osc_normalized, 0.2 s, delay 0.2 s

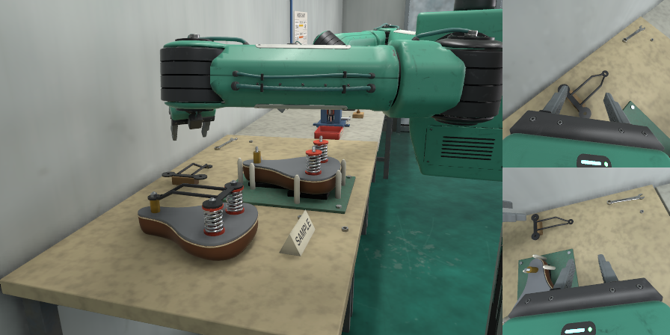R 513 -245 191, 61 1 -79, 2 -100 0, 46. L 719 -32 145, 43 -49 -76, -74 -67 1, 72. Base. Camera 118 969 414, 37 -88 -31, -93 -38 -3

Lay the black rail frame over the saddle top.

[0.000, 0.000, 0.000, 0.000, 0.000, 0.000, 0.17, 0.027, -0.038, -0.090, 0.001, -0.013, -0.212, -0.31, 0.000, 0.000, 0.000]
